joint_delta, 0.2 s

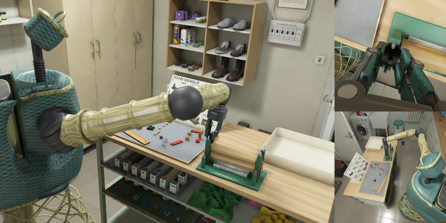R joints 123 44 51 93 -59 -76 7, 779 -276 183, -10 9 -99, 49 -86 -13, 28. Torso joints 628. Base. Camera -106 -1324 908, 46 78 -41, 87 -49 4

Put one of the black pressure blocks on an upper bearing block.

R511500494530453522532491
